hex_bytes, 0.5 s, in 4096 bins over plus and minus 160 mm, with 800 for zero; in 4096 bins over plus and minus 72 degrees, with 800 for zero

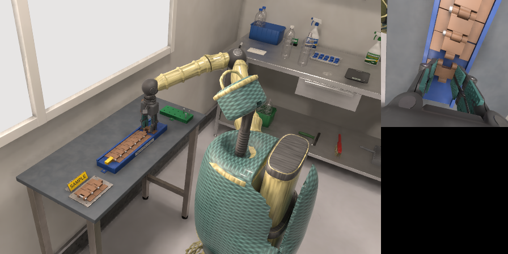R -129 1044 1563, 0 100 0, -88 0 48, 42. Base. Camera 1100, 5 55 83, 100 -9 0

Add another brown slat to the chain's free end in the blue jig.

86C7ED7FF800800800B5D800800800
